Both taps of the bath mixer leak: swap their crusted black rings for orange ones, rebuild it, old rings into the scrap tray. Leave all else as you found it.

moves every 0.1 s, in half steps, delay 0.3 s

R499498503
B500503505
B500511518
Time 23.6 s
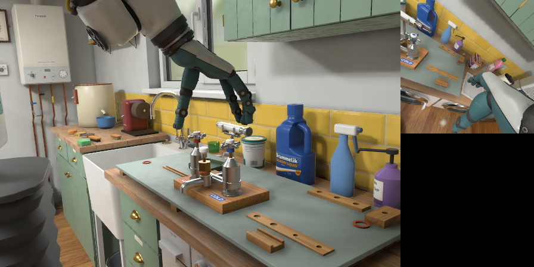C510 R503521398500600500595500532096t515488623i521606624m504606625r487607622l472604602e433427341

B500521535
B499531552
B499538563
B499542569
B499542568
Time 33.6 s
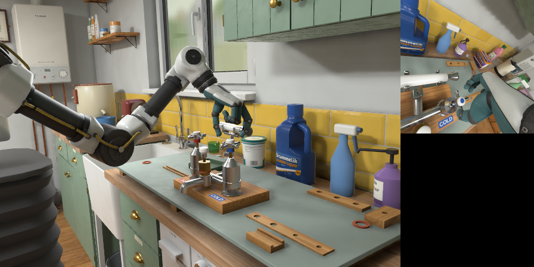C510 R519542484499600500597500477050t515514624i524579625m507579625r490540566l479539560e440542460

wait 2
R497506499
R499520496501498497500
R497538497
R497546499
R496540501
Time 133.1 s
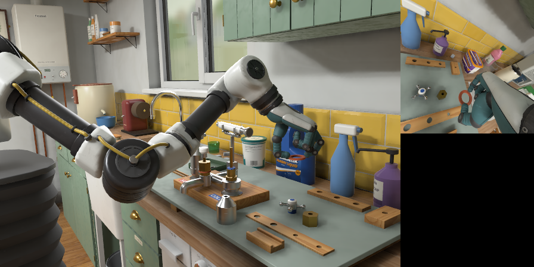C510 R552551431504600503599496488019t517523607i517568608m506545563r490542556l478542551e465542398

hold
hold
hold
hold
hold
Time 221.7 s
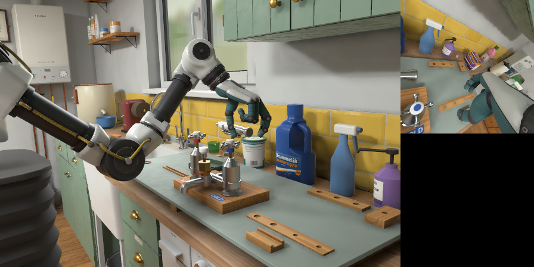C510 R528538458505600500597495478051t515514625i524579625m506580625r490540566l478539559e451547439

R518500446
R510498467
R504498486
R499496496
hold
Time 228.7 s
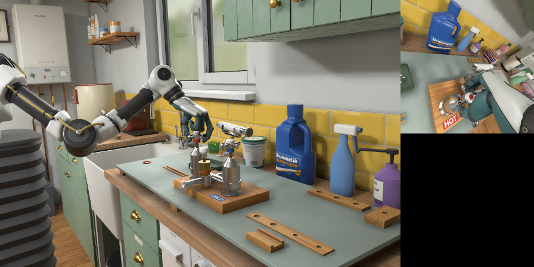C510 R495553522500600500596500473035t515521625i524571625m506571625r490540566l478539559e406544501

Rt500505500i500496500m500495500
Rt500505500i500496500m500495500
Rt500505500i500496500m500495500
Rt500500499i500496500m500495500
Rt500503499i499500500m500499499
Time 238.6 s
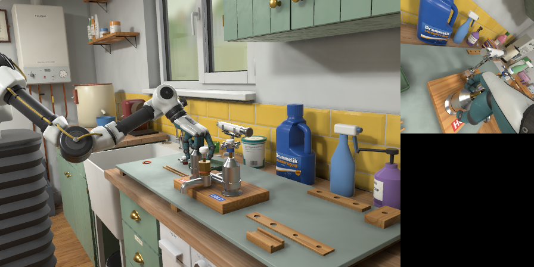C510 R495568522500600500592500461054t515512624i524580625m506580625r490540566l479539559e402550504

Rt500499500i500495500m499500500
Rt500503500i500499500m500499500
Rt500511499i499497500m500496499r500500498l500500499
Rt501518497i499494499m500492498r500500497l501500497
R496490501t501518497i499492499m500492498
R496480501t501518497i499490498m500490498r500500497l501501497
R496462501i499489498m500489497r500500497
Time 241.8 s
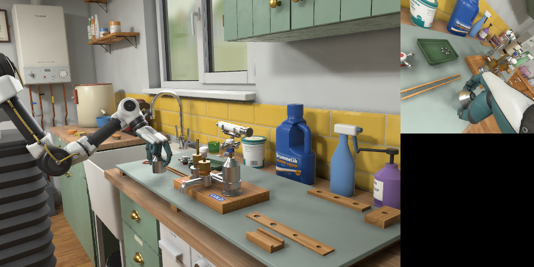C510 R458581554500600500592500461044t515516624i524574625m506575625r490542556l478542551e372568528

Rt502519497m500491498r500501500
hold
hold
Rt501510499i499495499m500495499
R498496501500498500500t499500500i500499500m500500499r500499500
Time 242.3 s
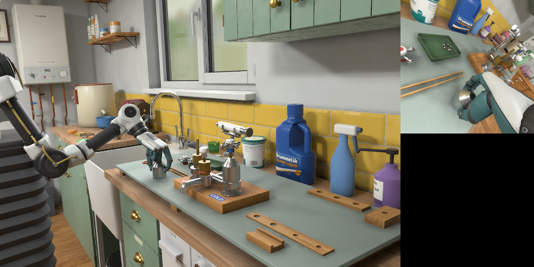C510 R458585554500600500592500461044t515516624i524574625m506575625r490542556l478542551e370569527

Rt500498500i500502500m500502500
Rt500496500i500504500m500504500
Rt500495500i500508500m500507500r500499502l500499501
R498494501r500497503l501498505
R498486501t500499500m500503500r500499506l501498505
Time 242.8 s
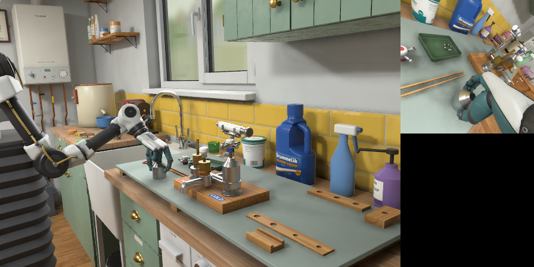C510 R458585554500600500592500461048t515513625i524576626m506576625r490542556l478542551e371569527

R498472501500502500500t500501500i499501500l501498504
R498450501r500500503l500500504
R499430498r500500502
R510418491r500500502l500500503
R523416480r500500502
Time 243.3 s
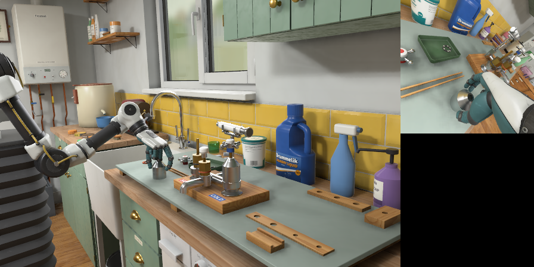C510 R458582554500600500592500461057t515510625i524583626m506582625r490540562l479539556e371568528

R546418460r500500502
R562426444
R573430434
R577430433r500500501
R576428435
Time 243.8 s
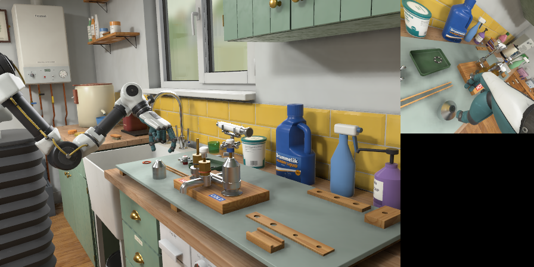C510 R464564549500600500592500461057t515511625i523583626m506582625r490540565l478539560e382563528

R574428436
R573430434
R571438435
R559470447
R544506460
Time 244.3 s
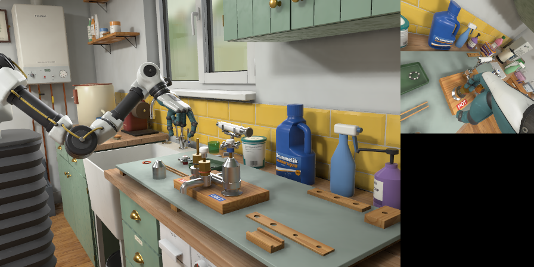C510 R483548532499600500592501461057t515511625i523583626m506582625r490540566l478539560e402550514

R523528480
R506528492
R496516501
hold
hold
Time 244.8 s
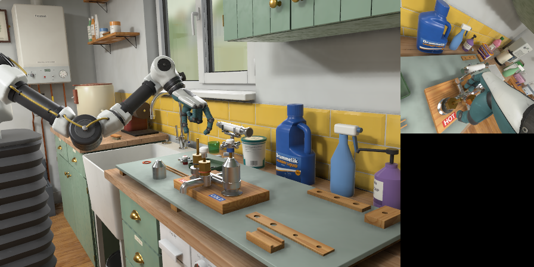C510 R495546522499600500592501461057t515511625i523583626m506582625r490540566l478539560e409541507

hold
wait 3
R497506499t500505500i500495500m500495500
R497518499
R497544499
R498562501t500502500
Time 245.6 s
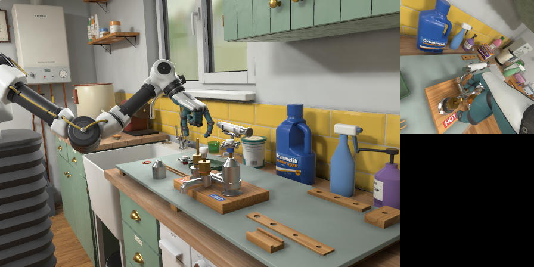C510 R494548522500600500592500461057t515511625i523583626m506582625r490540566l478539560e408543506

R496564501500512500500t500508499i500496499m500496499r500501498l500501498
R496546501499524498500t500503500i500498500m500498500r500501500l501500500
R496532501499534498500t500499500i501500500m500501500
R496524501499534498500i500502500r500500501l500500501
R498518501500530500500i500501500
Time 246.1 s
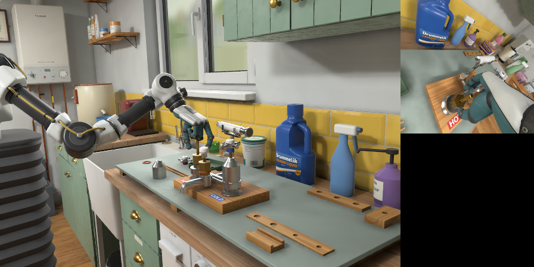C510 R494560522500600500590500457042t515519624i523576625m506576625r490540565l478539559e405547505

R498514501500524500500
R497508499500518500500
R496504499500512500500
hold
hold
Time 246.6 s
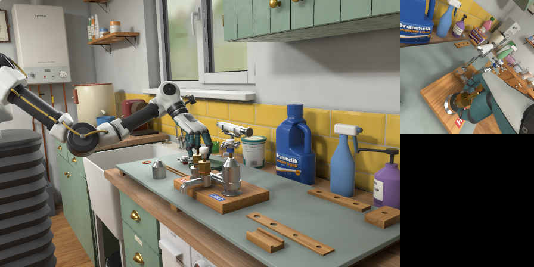C510 R495566522500600500577500436046t515516625i524577625m506578625r490541566l478539560e404548512

hold
R498496501500542500500
R498498501500582500500
R497496503498600501500
R497496503498592501500
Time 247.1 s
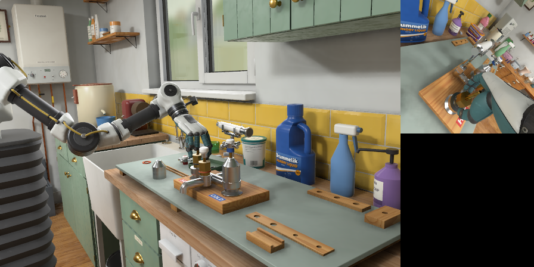C510 R494567522500600500574500433046t515516625i524577625m506578625r490541566l478539560e404548513

R496494501498578501500
R495494497500548500500
hold
hold
hold
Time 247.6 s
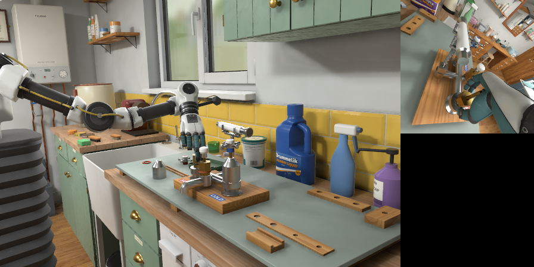C510 R495567523500600500511500401046t515516625i524577625m506578625r490541566l478539560e413533530

R496496501t500503500i500498500m500498500
Rt500512500i500488500m500488500
hold
Rt500505499i500498500m500498500
Rt501513496i499499499m500498498r500500498l501500498
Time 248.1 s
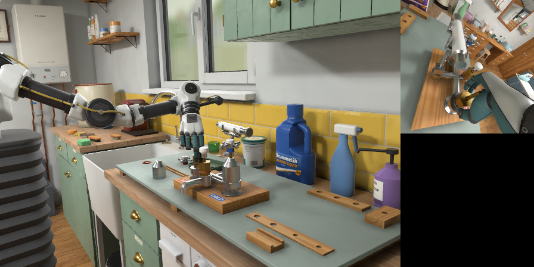C510 R494567522500600500508500400044t515518625i524576625m506576625r490541566l478539560e414530531

Rt502525492i499493497m499492496r500500497
Rt503529490i499489496m499489495l501500497
R497494497499478498500i499489497r500500497
R497494497499446498500t503529490i498486496m500486495r500500497l501500497
R496494495499420498500r500500497
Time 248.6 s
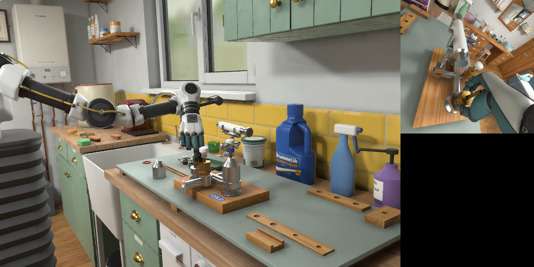C510 R495567523500600500508500400030t515525624i524569625m506570624r490541564l479539558e414530531

R498494494500400500500t502529490r500500497l500500498
R499494496500386500500m500487496r500500497l500500498
R499494496499376498500
R499494496499370498500t501530489i499487497m500488496r500501498l500501498
R499494498499370498500
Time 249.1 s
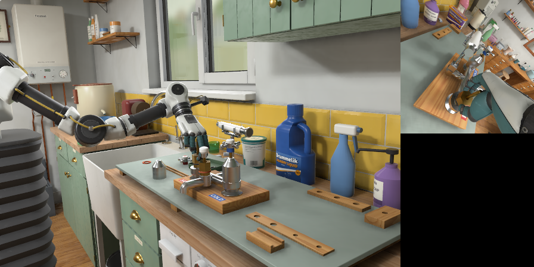C510 R494567523499600501558501418029t516524624i523568624m506569624r490540560l479539554e408543522

R499496498499370498500
R499496498501376497500t500531489r499501499l500501499
R500496500501384497500
R500496500502392499500
R501496502502400499500r500501499l500501499
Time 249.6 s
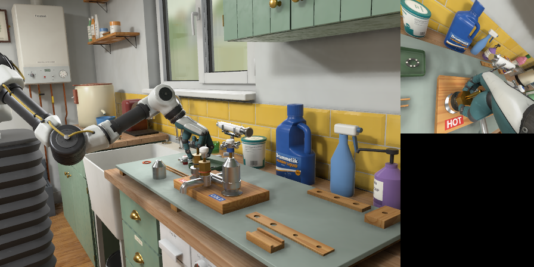C510 R494567522499600500600501508028t517524624i524568625m506568624r490541557l479540552e401547491

R501496502500404500500
R501496502501428497500
R499496503501462497500
R499496503502488499500
hold
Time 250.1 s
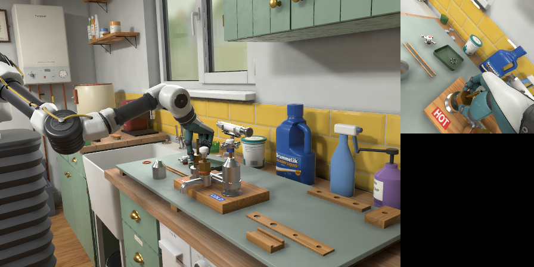C510 R494567522499600500561501579028t516525624i524568625m506568624r490542556l478542551e406536479

Rt499530490r500501500
Rt499520495i498491498m500492498
R499496503499502498500t500505499i500498499m500498499r499500500
R499496503499504498500t501499500i500502500m500501500r500499500
R498496501500506500500t500497500i500504500m500504500
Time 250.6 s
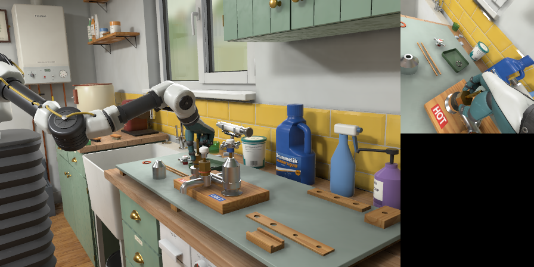C510 R494567522499600500553500585028t516525624i524568625m506568625r490543556l478542551e408534481

R498496501500516500500t500494500i500506500m500506500r500499501l500500501
R498496501500544500500t499495500i500505500m500506500r500500503l500498504
R496496501500574500500t499497500m501503500r500499504l500499503
R494496502500594500500t499500500i499501500r500499507l500499504
R495496504499602498500
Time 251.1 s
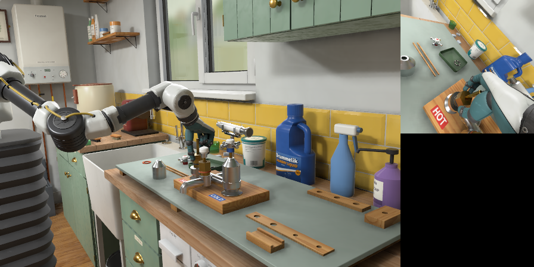C510 R495567522500600500559500581039t516519624i524573625m506573625r490542557l478542551e407534480

R497496503499610498500r500499505l501498504
R499496503500618500500r500500502
R499496503500624500500r500500502l501499503
R499498503498624501500r500500501
R497498503498626501500
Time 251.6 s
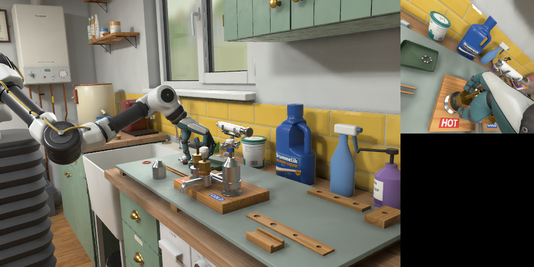C510 R494567522500600500599500513042t515518624i524575625m506575625r490540565l478539557e401544483

R497498503499624503500
R497496503499618503500
R496496501498604501500
R494496502498590501500
R494496500498574501500
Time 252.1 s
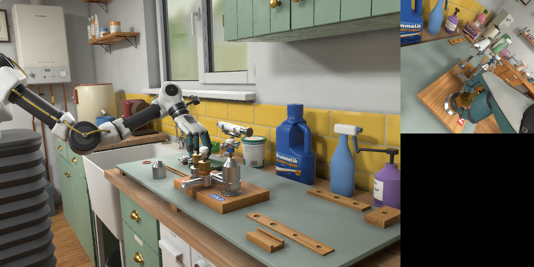C510 R495567522500600501563500422042t515518624i523575625m506575625r490540566l479539559e405547514

R496494499498546501500
R496494499500518500500
hold
hold
R496496501
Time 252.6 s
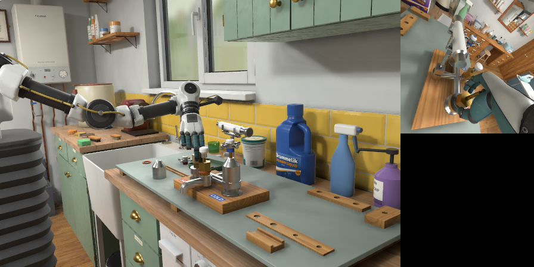C510 R495567522500600499508499400042t515518624i523575625m506575625r490540566l479539559e413531531

hold
Rt500508500i500493500m500493500
Rt500503500i500499500m500499500
Rt500501500m500499500
R496496499t500504500i500496500m500496500
Ri500496500m500496500
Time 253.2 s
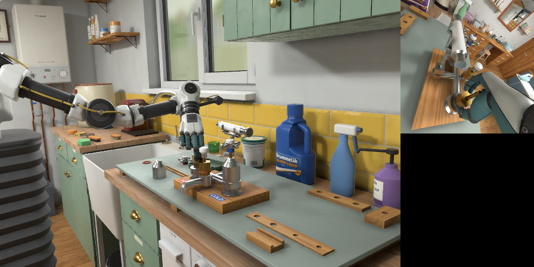C510 R495567522500600500508500400039t515520624i524574625m506574625r490540566l479539559e414530531

Rm500496500
Rt500502499i500499500m499500500
Rt501511497i499495499m500496499r500500498l500500499
Rt501520495i499491498m500492497r500500497l501500497
Rt502524493i499489497m500490496
R496496499500492500500r500500497l501501497
R496496499500464500500i498489498m499490497r500500497
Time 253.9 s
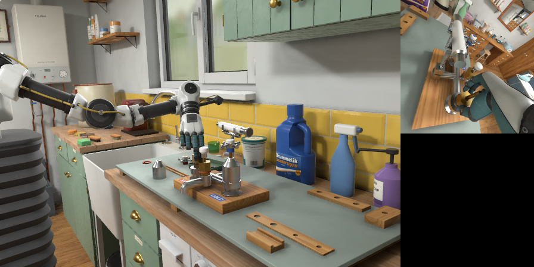C510 R495567522500600500508500400031t515524624i524570625m506569625r490540566l479539559e414530531

R495496497500436500500l500500498
R495496497500414500500m500490497r500500497l500500498
R497496497500396500500t500522493i499490497l500500498
R497496497500382500500
R497496497499374498500r500501497l500501498
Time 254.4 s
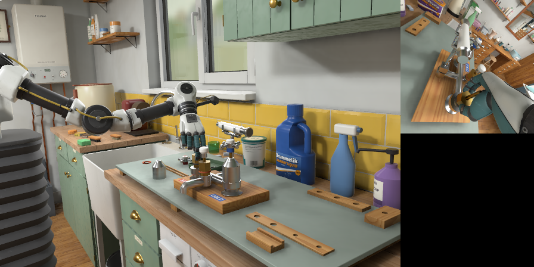C510 R495567522500600500528500404028t516526624i524569625m505568625r490540561l479540555e411537527

R497496499499370498500
R497496499500372500500
R497496499500374500500
R497496499502382499500t498522494r499501499l500501499
R497496499502388499500
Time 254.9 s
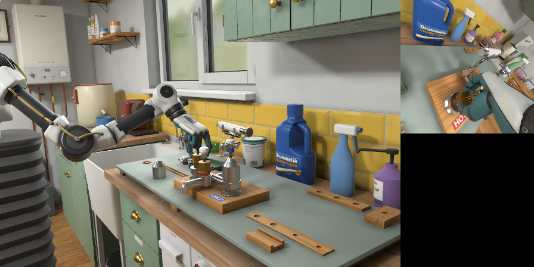C510 R494567522500600500594500465027t517525624i524568625m506567625r490541557l479540552e402549502

R497496499502396499500
R499496498502402499500t497522493r500502499
R499496498502412499500
R500496500502442499500
hold
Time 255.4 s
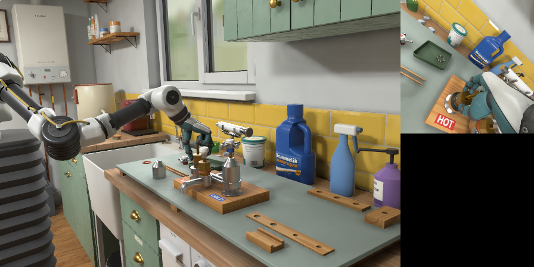C510 R494567522500600499583500556027t517526624i524569625m506568625r490542556l478542551e403539478

hold
hold
R500496500500502500500t498515496i499493499m500493498
R500496500500504500500t500504499i500498499m500498499
R500496500500506500500t500499500i500501500m500501500
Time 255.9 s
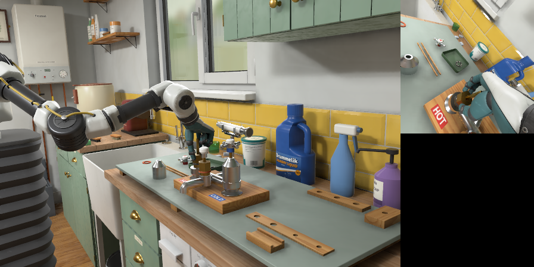C510 R494567522500600500553500585027t516526624i524569625m506568625r490543555l478542550e407534480

R498496501500512500500t500497500i500503500m500503500
R497496499500540500500t500494500i500505500m500505500
R497496499500570500500t499494500i499507500m500506500r500499502l500499501
R496496501500592500500i499506500m500504500r500498506l500498505
R495496504500602500500t499498500i499501500r500498504l500498504
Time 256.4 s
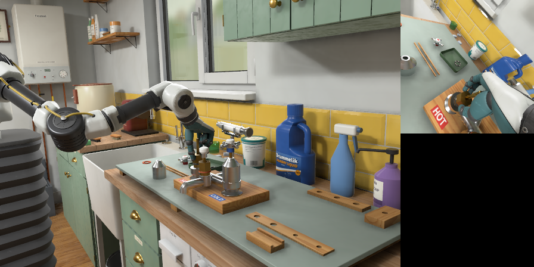C510 R494567522500600500558500582033t516523624i525571625m506571625r490543555l478542550e407534480

R497496503500608500500r500498506l501499506
R499498503500616500500r500499505
R499498503500622500500l501500504
R497498503500626500500
R497498503498626501500r500500502
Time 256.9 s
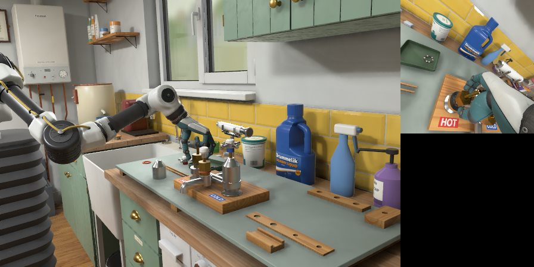C510 R494567522500600500598500517043t515518624i524576625m506575625r490540562l478539556e401543482

R497498503498624501500r500500501
R497496503499622503500
R497496503499608503500
R494494502499592503500
R494496502498578501500
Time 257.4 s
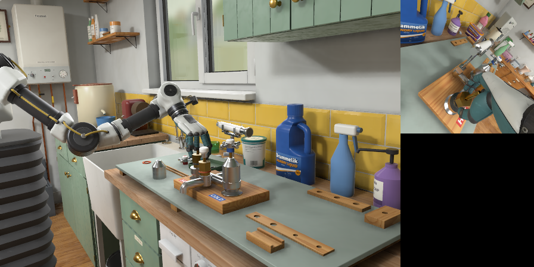C510 R495567522501600501566500425043t515518624i524576625m506575625r490540566l479539559e404548513

R496494499498552501500
hold
hold
R494496500500500500500
hold
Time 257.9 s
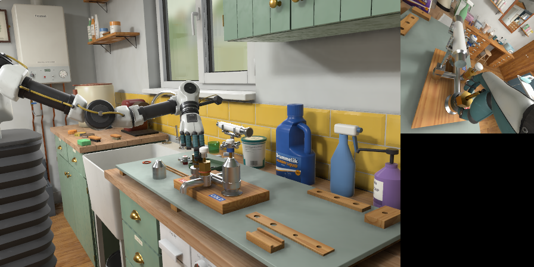C510 R495567522500600500509500400043t515518624i524576625m506575625r490540566l479539559e413531531

R496496501
hold
hold
Rt500511500i500490500m500490500
Rt500506500i500498500m500498500
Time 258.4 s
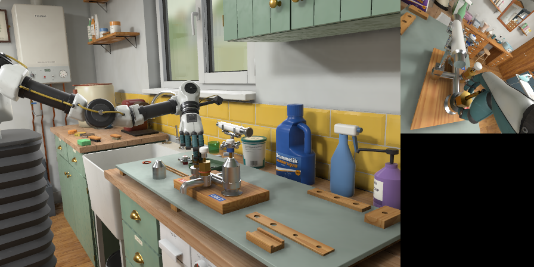C510 R494567522500600500508500400043t515518624i524576625m506575625r490540566l479539559e414530531

Rt500503500i500497500m500497500
Rt500501500i500499500m500498500
Rt501510498i500494499m500494498r500500499l500500499
Rt501514497i499493499m500493498r500500497l500500497
R496496499500484500500t501511497i499496499m500494498l501500497
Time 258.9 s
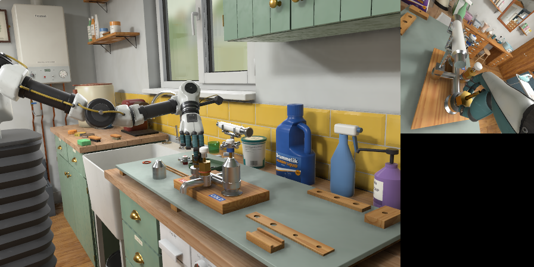C510 R494567522500600500508500400034t515523625i524571625m506572625r490540566l479539559e414530531

R496496499500454500500t501512497i499496499m500494498r500500497
R496496499499428498500t501514497i500494499m500492498r500500497l501501498
R497496499499410498500t500515497l500500498
R497496499502392499500r500500497l500500498
R497496499500380500500t500516495i499493498l500500498
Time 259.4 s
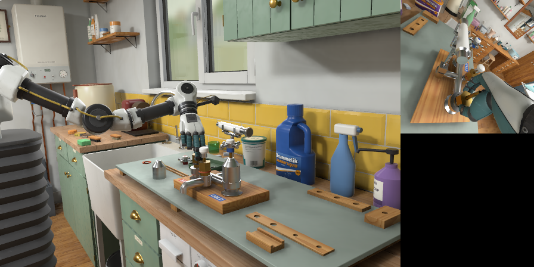C510 R494567522500600500526500403030t516525624i523568625m506570625r490540562l479539556e412534529

R497496499500374500500t500519495i499493498m500491497r500501497l500501498
R498496501500372500500t500521494i499491498m499490497l500501498
R498496501500372500500t500522493m499490496r500501498l500501498
R496496501502376499500r500501498
R496496499503384501500l500501499
